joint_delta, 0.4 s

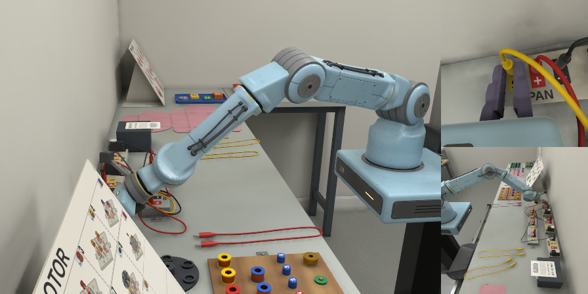R joints -28 71 -19 64 -130 10 -29, 843 213 53, 84 0 -54, 0 -100 0, 11. Torso joints 529. Base. Camera 711 1104 511, -14 -93 -33, -99 14 2

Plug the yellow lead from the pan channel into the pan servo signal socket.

R498505496498507495500515 B500500500
